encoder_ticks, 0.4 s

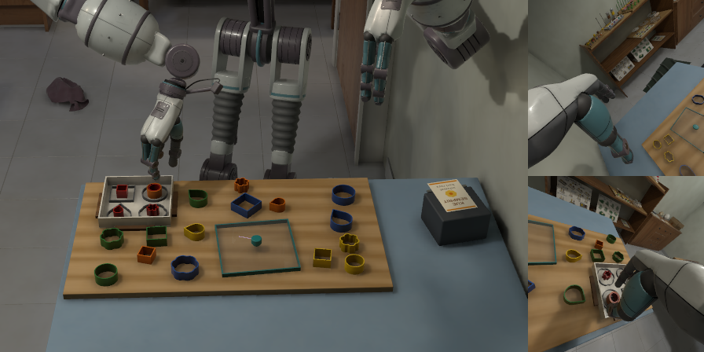R joints 97 33 -118 120 -146 83 -58, 572 -59 879, 1 1 -100, 95 -32 0, 26, tips 21 26 153, 22 90 155, 9 54 93. L joints 66 48 -12 101 51 -103 17, 714 440 1280, 0 0 -100, -100 0 0, 119, tips 21 13 152, 30 -130 154, 6 -130 154. Torso joints 540. Base. Camera 2160 613 2077, -79 -21 -58, -27 96 1
3152,2421,708,3414,382,2994,1383,26,21,26,153,22,90,155,9,54,93,2797,2594,1909,3199,2628,872,2241,119,21,13,152,30,-130,154,6,-130,154,540,0,0,2048

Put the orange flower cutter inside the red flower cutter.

3107,2291,760,3394,441,3129,1486,26,21,27,153,21,90,155,8,54,92,2797,2594,1909,3200,2628,871,2241,119,21,13,152,30,-130,154,6,-130,154,540,0,0,2048
